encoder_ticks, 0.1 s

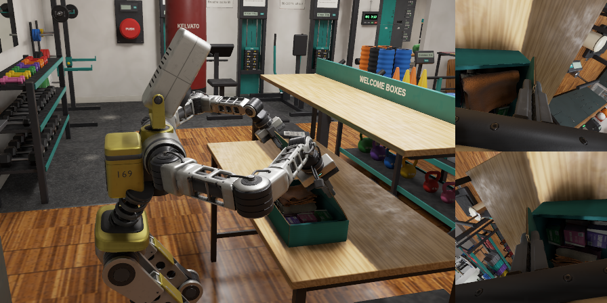R joints 97 60 -87 108 74 -66 -36, 541 -233 205, 59 16 -79, -81 8 -59, 2. L joints 100 53 -91 105 75 -64 -34, 553 193 202, 58 -19 -79, 81 4 58, 2. Torso joints 315. Base. Camera -65 -1321 750, 23 91 -33, 97 -24 2
3155,2725,1054,3279,2894,1293,1642,2,3183,2651,1010,3247,2897,1316,1660,2,315,0,0,2048

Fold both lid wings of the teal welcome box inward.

3154,2715,1063,3266,2905,1278,1706,0,3181,2641,1019,3229,2916,1299,1709,0,315,0,0,2048
